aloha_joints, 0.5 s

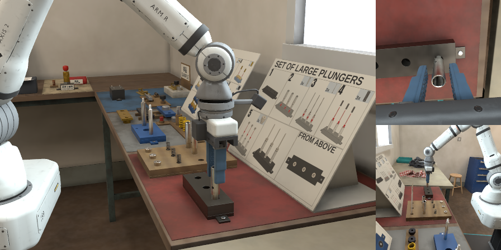R joints 14 24 109 0 47 -25, 538 -121 77, 0 0 -100, 18 -98 0, 30. Torso joints 362. Camera 403 -899 392, 10 96 -26, 99 -11 -2
[0.247, 0.416, 1.906, -0.002, 0.817, -0.431, 0.27, 0.362]

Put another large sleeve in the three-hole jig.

[0.192, 0.340, 1.885, -0.002, 0.914, -0.376, 0.27, 0.363]
